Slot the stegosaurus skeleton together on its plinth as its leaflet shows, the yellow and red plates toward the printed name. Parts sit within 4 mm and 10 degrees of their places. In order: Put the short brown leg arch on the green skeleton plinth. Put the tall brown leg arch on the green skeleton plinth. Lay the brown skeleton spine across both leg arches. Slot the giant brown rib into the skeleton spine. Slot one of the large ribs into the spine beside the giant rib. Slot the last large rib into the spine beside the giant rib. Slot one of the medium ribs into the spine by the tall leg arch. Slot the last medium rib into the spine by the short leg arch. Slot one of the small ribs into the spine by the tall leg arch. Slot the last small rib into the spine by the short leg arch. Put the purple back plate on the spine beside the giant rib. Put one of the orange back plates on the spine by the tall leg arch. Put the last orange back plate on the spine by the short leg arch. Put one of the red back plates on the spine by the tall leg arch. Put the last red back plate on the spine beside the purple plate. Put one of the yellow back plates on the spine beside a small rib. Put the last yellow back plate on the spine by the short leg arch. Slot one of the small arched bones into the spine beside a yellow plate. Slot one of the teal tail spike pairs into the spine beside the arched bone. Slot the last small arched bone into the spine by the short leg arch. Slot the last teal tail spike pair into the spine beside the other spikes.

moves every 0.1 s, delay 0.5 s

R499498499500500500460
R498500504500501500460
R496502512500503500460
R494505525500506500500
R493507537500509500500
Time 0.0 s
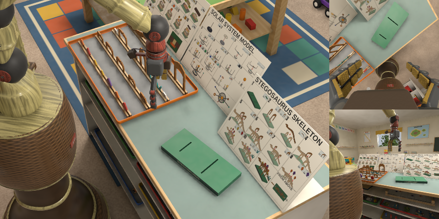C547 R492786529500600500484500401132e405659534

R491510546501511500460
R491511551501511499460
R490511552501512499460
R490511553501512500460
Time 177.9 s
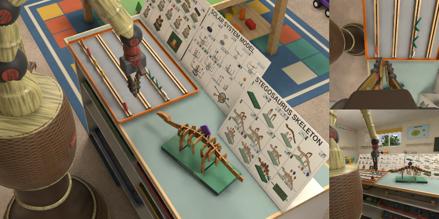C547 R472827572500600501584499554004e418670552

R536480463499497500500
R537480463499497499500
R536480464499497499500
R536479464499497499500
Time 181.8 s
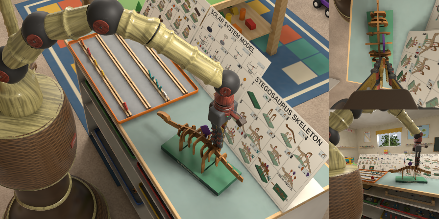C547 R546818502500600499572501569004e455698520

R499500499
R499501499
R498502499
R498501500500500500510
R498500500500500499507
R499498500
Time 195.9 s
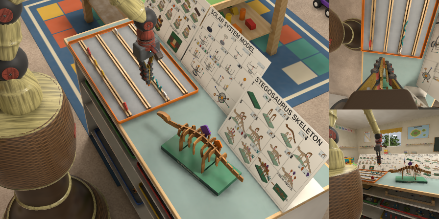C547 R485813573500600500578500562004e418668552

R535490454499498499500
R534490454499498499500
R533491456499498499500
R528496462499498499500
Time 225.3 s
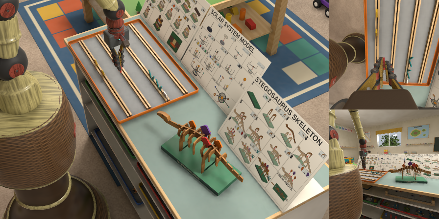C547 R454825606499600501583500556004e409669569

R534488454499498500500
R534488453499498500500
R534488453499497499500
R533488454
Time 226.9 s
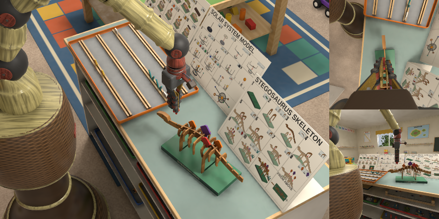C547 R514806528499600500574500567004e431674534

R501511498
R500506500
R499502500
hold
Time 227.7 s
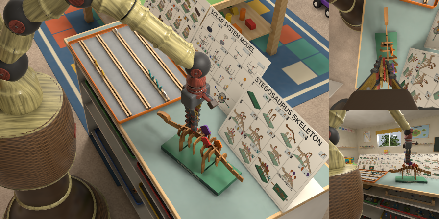C547 R524811514500600499573500569004e439680527

R499498502
hold
hold
hold
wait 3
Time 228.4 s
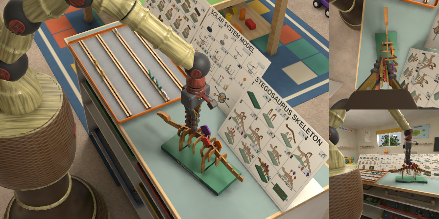C547 R524811515500600499573500569004e440680528

R499501499
R499503499
R498505499
R499505500
R499505500
R499503500
R499502500
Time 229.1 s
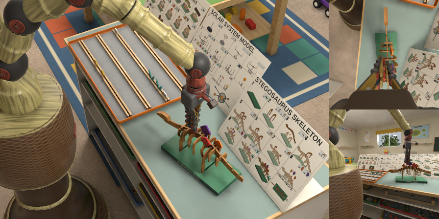C547 R524812515500600499573501569004e440681527

R499502501
hold
hold
hold
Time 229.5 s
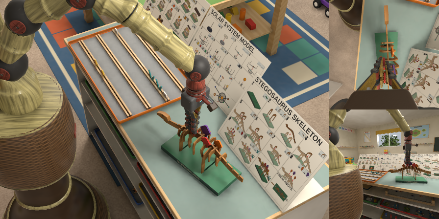C547 R524814514500600499573501569004e441682527

hold
hold
hold
hold
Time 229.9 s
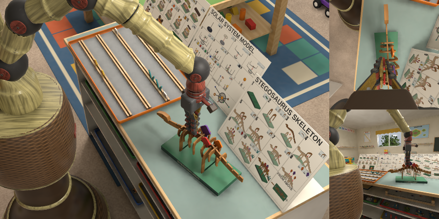C547 R524815515500600499573500569004e441683527

hold
hold
R498500500
R498502500
R499502500
R499501500500500500510
R499499500500500500507
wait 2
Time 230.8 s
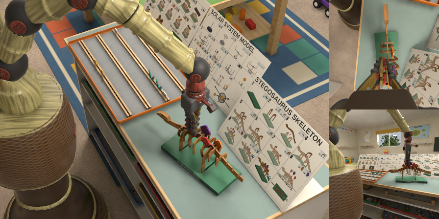C547 R524816515500600499573500569004e442683527

hold
hold
hold
hold
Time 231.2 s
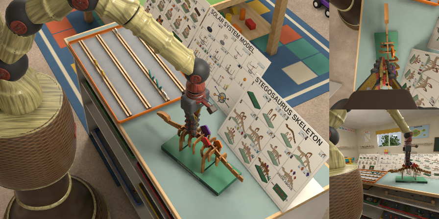C547 R524816515500600499573501569007e442683527

R499490500
R499481500
R498470502
R495466505500500500507
R490473511500501500500
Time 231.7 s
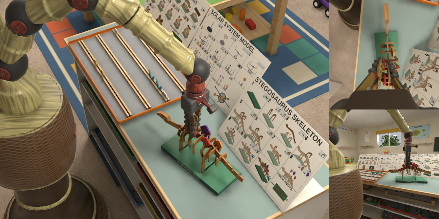C547 R524816515500600499573501569013e442683527

R484486519
R476500529500502501500
R470507537500502501500
R466511541501503500500
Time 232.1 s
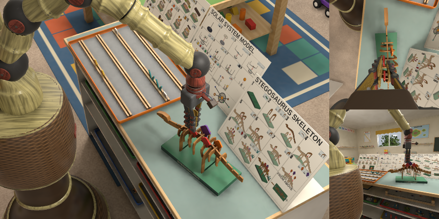C547 R523805516500600499573500568013e437678528

R465511542501503500500
R464511542
R465511542500502500500
R465511541501503500500
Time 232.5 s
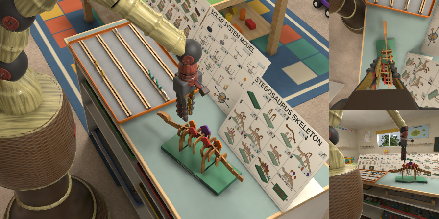C547 R514805526500600499575501567020e431673533

R465511541501503501500
R465512540501503501500
R466512540501503500500
R465512541501502500500
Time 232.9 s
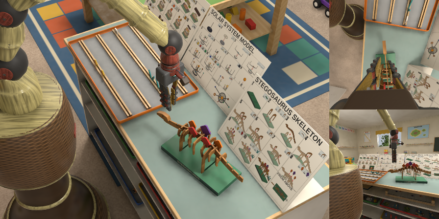C547 R500810544500600499577500564020e423670541

R465511541501502500500
R465511540501503500500
R465511540
R465512541501502501500
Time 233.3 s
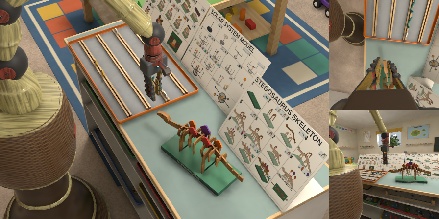C547 R483817564500600499580500560020e418668549

R466512541502503501500
R466512541502503501500
R466511541501503500500
R465511541501503500500
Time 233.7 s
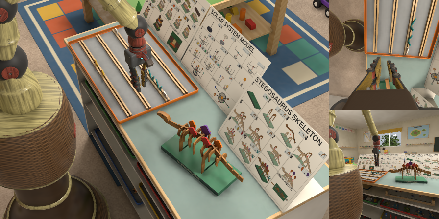C547 R469822581501600499582500558020e413668557

R465512541
R465512541502502501500
R466512541502503501500
R466512541501503500500
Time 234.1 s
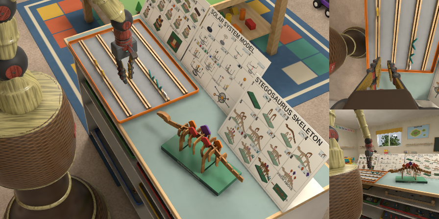C547 R454828599501600499584500554020e409670567

R467512540501503500500
R471516534
R478518526502501501500
R487518514
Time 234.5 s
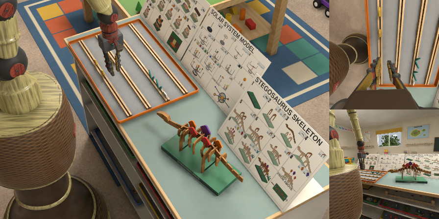C547 R441833614501600499586500551020e405673578

R494515506501501501500
R498510502
R499506500
hold
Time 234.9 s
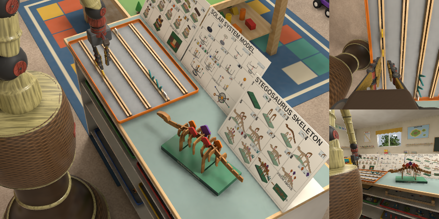C547 R429841629501600499587500548020e402678589

hold
hold
hold
hold
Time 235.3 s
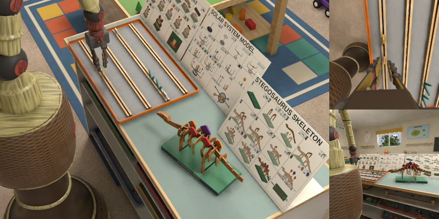C547 R428845631500600500588500548020e403682593

R500499498
hold
hold
hold
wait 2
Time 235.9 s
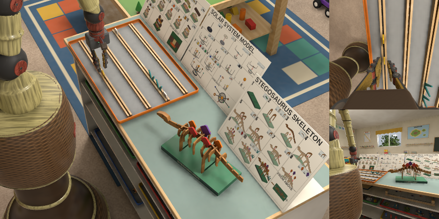C547 R428846630500600500588500548020e403682593

hold
R500502499
R500505499
R500510499
R499512499
R499511498
R499507499
R499503499
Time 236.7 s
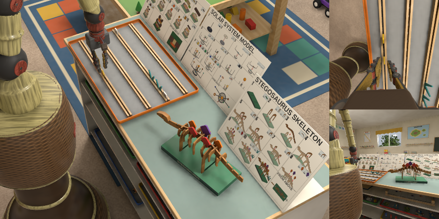C547 R428847630500600500588500548020e404683594

hold
hold
R499498499500500500480
hold
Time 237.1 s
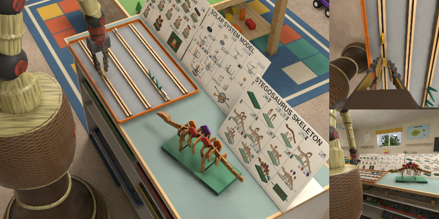C547 R428852630500600500588500548020e406687597

hold
hold
hold
hold
hold
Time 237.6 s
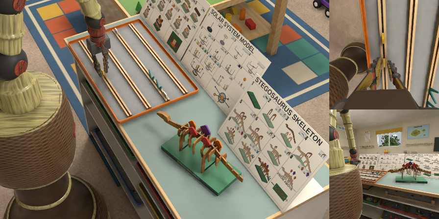C547 R428852630500600500588500548020e406687597

hold
hold
hold
R500490499
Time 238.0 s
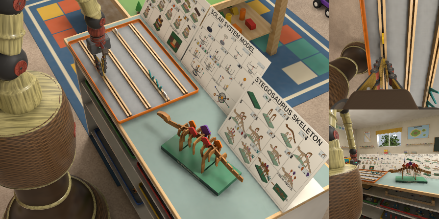C547 R428852630500600500588500548004e406687597

R500480498
R504471494
R509467488
R518470477500499500500
R527477466500498500500
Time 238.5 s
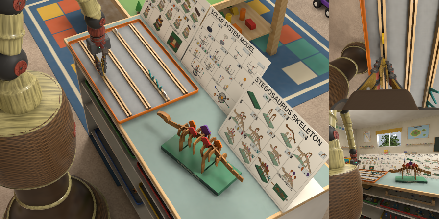C547 R428851630500600500588500548004e406686596

R533482459499498500500
R534483457499498500500
R534483457499498499500
R534483457499498499500
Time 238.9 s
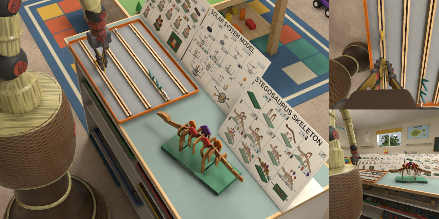C547 R432839625500600501588500548004e404677587

R534483457499497499500
R535483457
R535484456498498499500
R536483457498498499500
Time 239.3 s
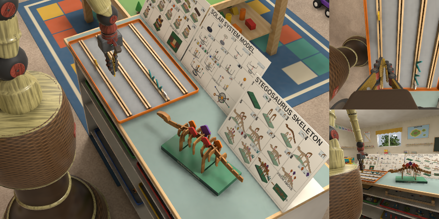C547 R447832608499600501586500551004e408672574

R535483457499497500500
R535483456499497500500
R535484456
R535484456498498499500
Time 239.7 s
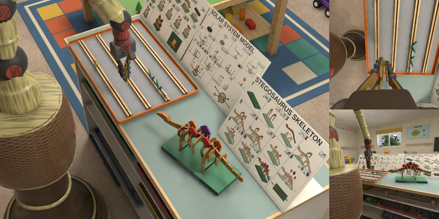C547 R462826591500600501584499554004e411669562

R535484457499498499500
R535483457499497499500
R535483456
R535483456499498500500
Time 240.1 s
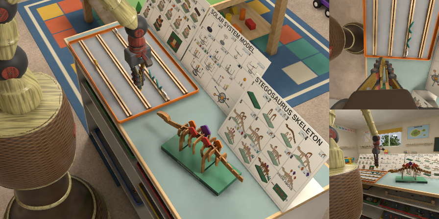C547 R479818571499600501582500557004e415668553

R535484456499498500500
R535484457499497500500
R535484457
R535483457499498499500
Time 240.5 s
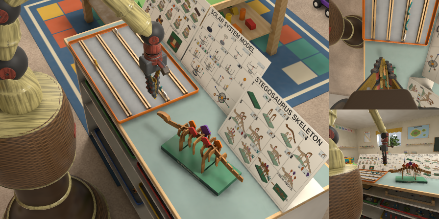C547 R494811553500600501580500559004e420668545

R534484457499497499500
R534484457
R534488457499498500500
R535491456499498499500
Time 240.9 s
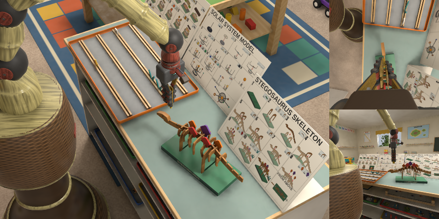C547 R507806537499600501579500562004e426671538

R535496456499498499500
R535500456500498499500
R533509459500498499500
R531519462499498499500
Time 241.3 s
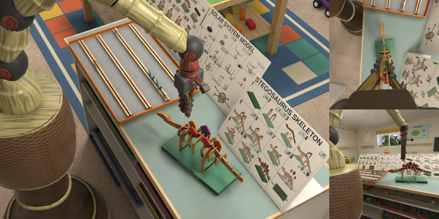C547 R524800517499600500576501565004e434676530

R524529471499498499500
R516533480
R507528490
R501519498
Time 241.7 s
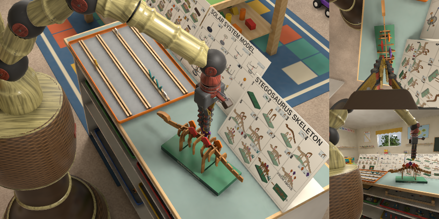C547 R539802499499600501574500567004e446686521

R499511502
R499506502
R499503501
hold
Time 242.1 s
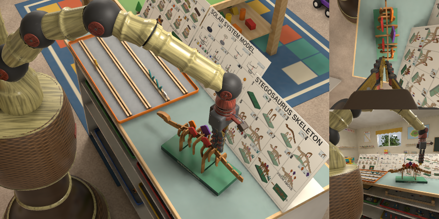C547 R546814491499600500573500568004e454698515

hold
hold
hold
hold
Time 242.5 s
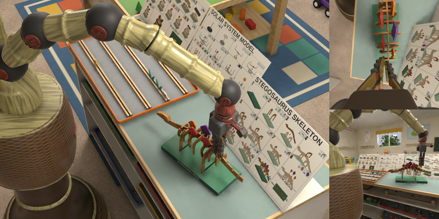C547 R546817491500600500573500568004e455700515

R499498502
R498497503
R498497503
hold
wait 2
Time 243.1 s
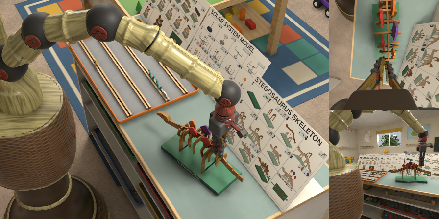C547 R546817491500600500573500568004e455700515

hold
hold
hold
hold
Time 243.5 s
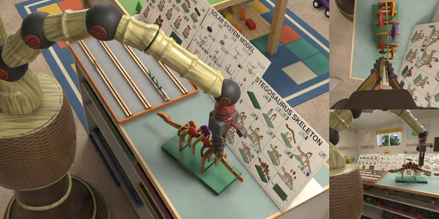C547 R546817492500600500573500568004e455700515

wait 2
R499501501
R500503501
R500505501
R499504501
R498504501
R498503501
R499502501
R499502501
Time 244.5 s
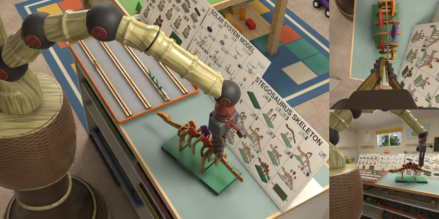C547 R546819492500600500573500568004e456701515

hold
hold
hold
hold
